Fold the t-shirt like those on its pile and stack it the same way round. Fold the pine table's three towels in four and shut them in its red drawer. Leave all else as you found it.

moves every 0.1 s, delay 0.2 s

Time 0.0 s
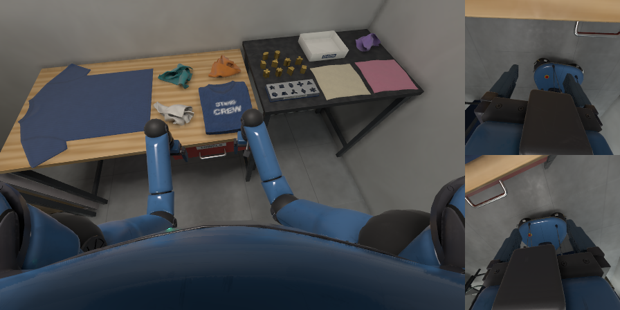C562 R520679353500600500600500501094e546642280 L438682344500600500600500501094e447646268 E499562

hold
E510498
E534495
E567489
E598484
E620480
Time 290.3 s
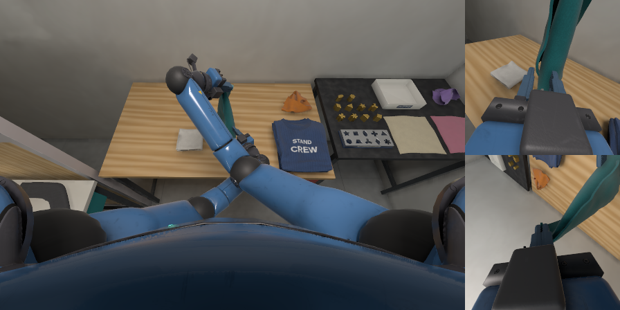C562 R501619388558560555438576482003e513618300 L499674376444517581582501557033e478639276 E500563

L500501496500498500500
L500500496500498500500
L500500497500498500500
L500500498
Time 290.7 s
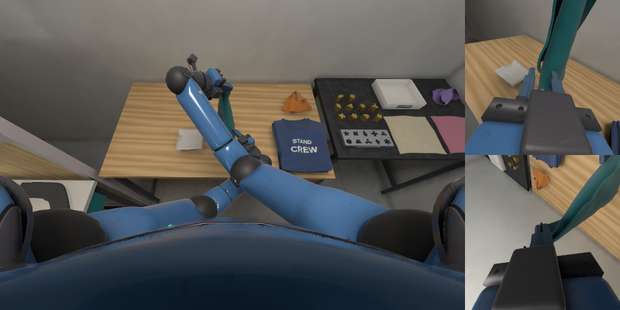C562 R501619388558560555438576482003e513618300 L499674374440517578580501561030e479638277 E500563

L500500499500499500500
hold
hold
hold
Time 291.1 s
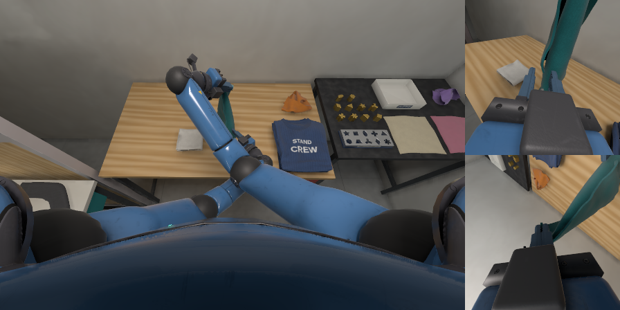C562 R501619388558560555438576482003e513618300 L499674374439517577578501562030e480638278 E500563

hold
hold
L499499499
hold
hold
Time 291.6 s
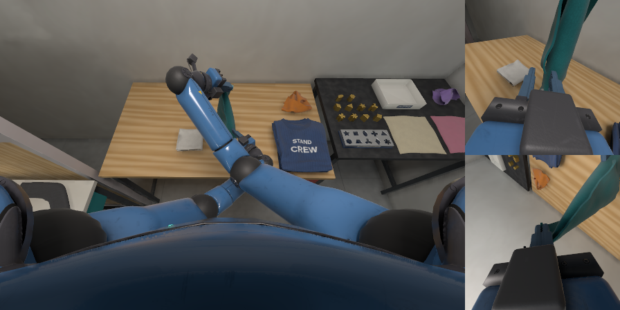C562 R501619388558560555438576482003e513618300 L499674374439517577578501562030e480638277 E500563

hold
hold
hold
hold
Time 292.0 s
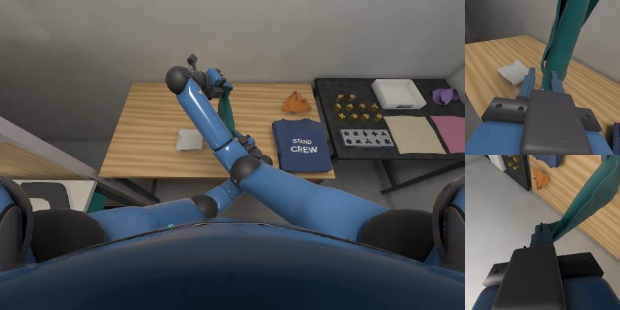C562 R501619388558560555438576482003e513618300 L499674373439517577578501562030e479638277 E500563

hold
hold
hold
hold
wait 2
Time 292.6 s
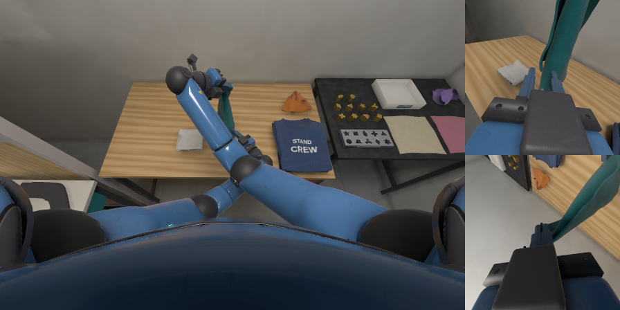C562 R501619388558560555438576482003e513618300 L499674373439517577578501562030e479638277 E500563

hold
hold
hold
hold
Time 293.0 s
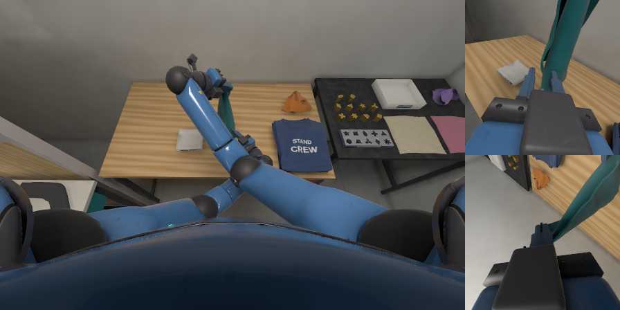C562 R501619388558560555438576482003e513618300 L499674373439517577578501562030e479638277 E500563

hold
hold
hold
hold
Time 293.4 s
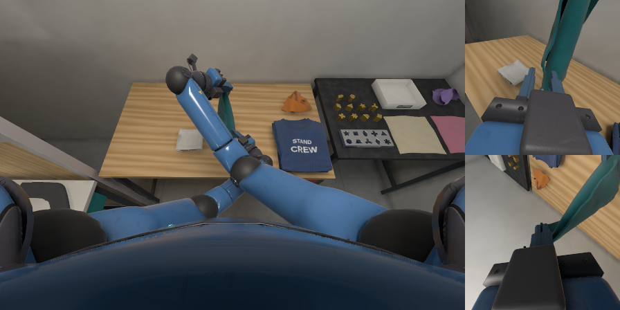C562 R501619388558560555438576482003e513618300 L499674373439517577578501562030e479638277 E500563

hold
hold
hold
hold
hold
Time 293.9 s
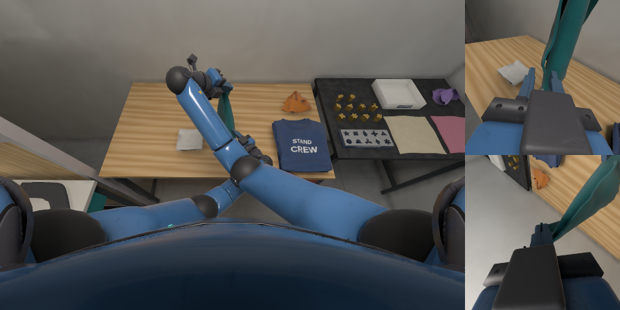C562 R501619388558560555438576482003e513618300 L499674373439517577578501562030e479638277 E500563

hold
hold
hold
hold
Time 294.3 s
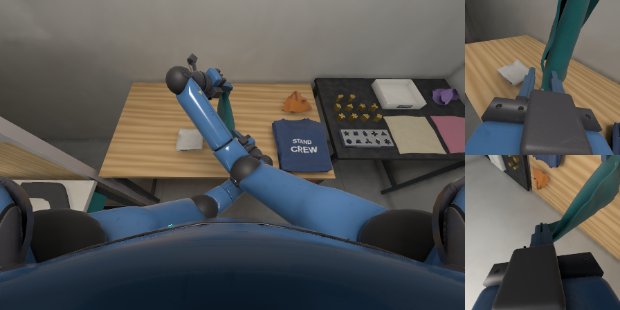C562 R501619388558560555438576482003e513618300 L499674373439517577578501562030e479638277 E500563

hold
hold
hold
hold
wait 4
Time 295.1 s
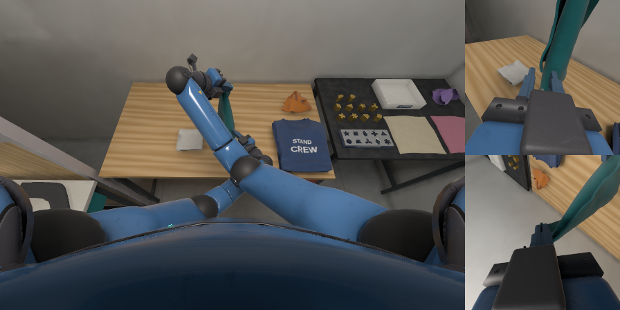C562 R501619388558560555438576482003e513618300 L499674373439517577578501562030e479638277 E500563

hold
hold
hold
hold
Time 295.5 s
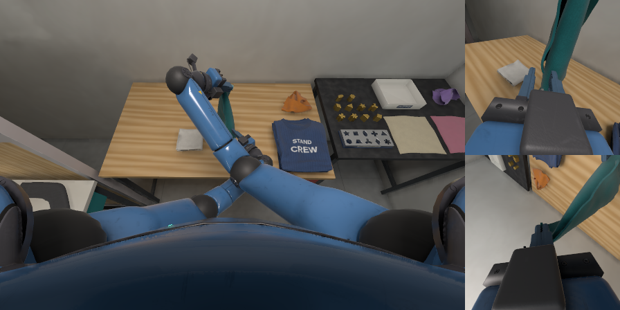C562 R501619388558560555438576482003e513618300 L499674373439517577578501562030e479638277 E500563

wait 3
L499499499
L498498499
L497499500
L496499500
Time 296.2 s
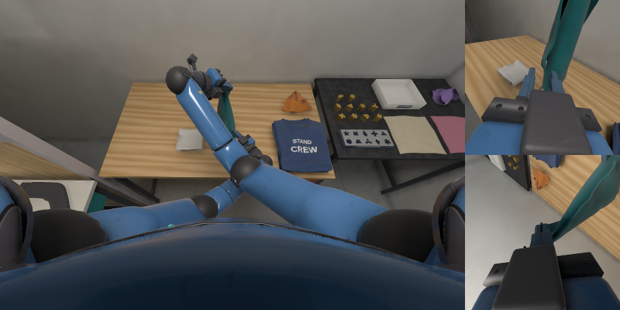C562 R501619388558560555438576482003e513618300 L499674373439517577578501562030e479638277 E500563

L495499500
L495500501
L496501503
L496501504
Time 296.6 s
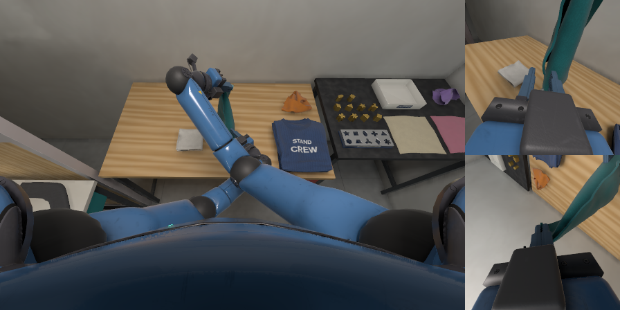C562 R501619388558560555438576482003e513618300 L497674374439517577578501562030e477639276 E500563

L496501504
L495501504
L495500504
L495500504
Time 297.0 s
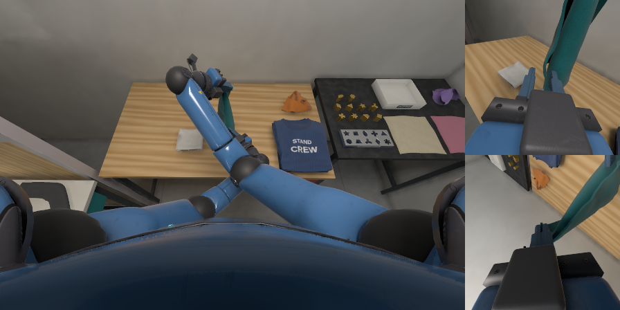C562 R501619388558560555438576482003e513618300 L495674375439517577578501562030e477639277 E500563

L496501503
L497501502
L498500501
hold
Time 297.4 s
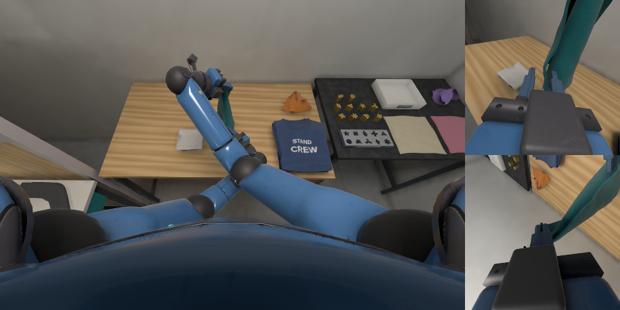C562 R501619388558560555438576482003e513618300 L493675377439517577578501562030e476639278 E500563

hold
hold
hold
hold
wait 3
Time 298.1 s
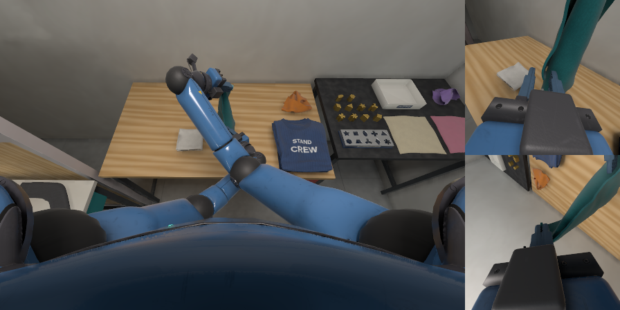C562 R501619388558560555438576482003e513618300 L493675377439517577578501562030e476639278 E500563

hold
hold
hold
hold
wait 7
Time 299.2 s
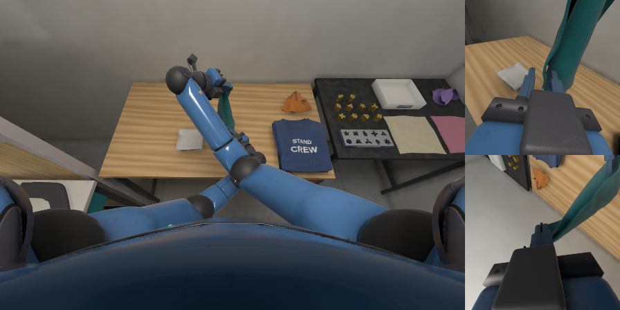C562 R501619388558560555438576482003e513618300 L493675377439517577578501562030e476639277 E500563

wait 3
L499499500
L497499499
L496500497
L495500497
L494500497
L493500496
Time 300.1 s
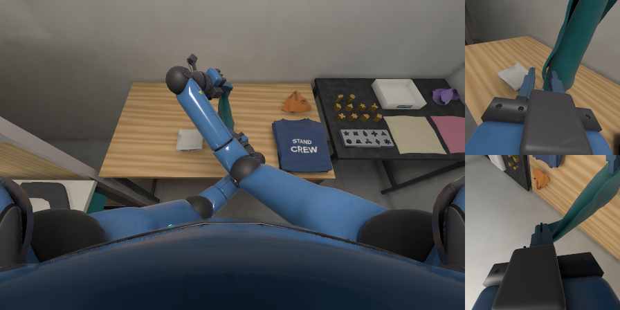C562 R501619388558560555438576482003e513618300 L491675377439517577578501562030e475640276 E500563

L492500496
L492500497
L493501498
L494500500
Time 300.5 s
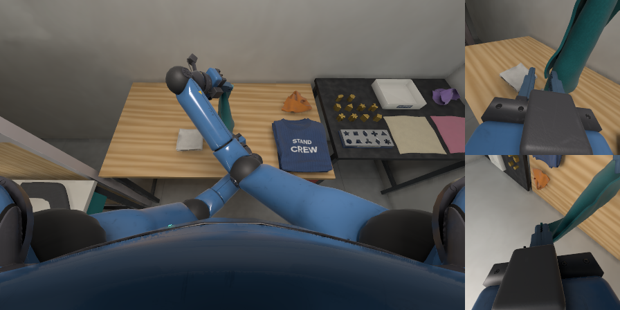C562 R501619388558560555438576482003e513618300 L488675375439517577578501562030e472641274 E500563

L495500501
L496500501
L498500501
L499500501
